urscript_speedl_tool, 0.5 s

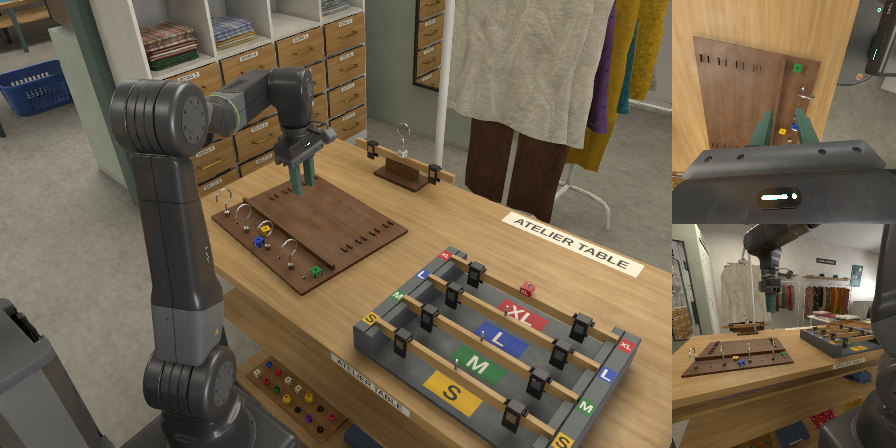R -102 610 976, 1 100 0, -57 0 -82, 32. Base. Camera 834, -3 59 80, 100 5 0

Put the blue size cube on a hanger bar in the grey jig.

speedl(in_tool([-0.221, 0.037, 0.033, -0.02, 0.00, -0.08]), a=5)
rq_move(180)
set_base([0.000, 0.000, 0.000])
